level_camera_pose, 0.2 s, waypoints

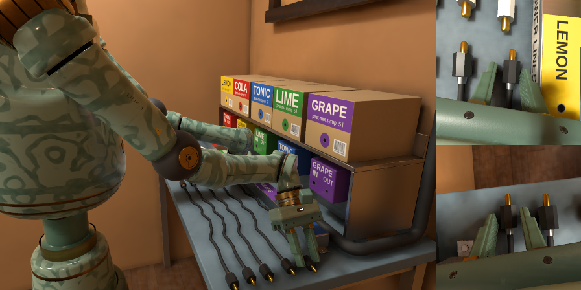R 197 436 575, 21 84 -49, -91 -1 -41, 31. L 51 437 1049, -9 84 53, 99 0 16, 31. Base. Camera 1253, 0 28 96, 100 1 0
R549609394521584451409499459031 L513609512491584553599500516031 B500500500

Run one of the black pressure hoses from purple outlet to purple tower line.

R549609394521585451409499459000 L513609512491584553599500516000
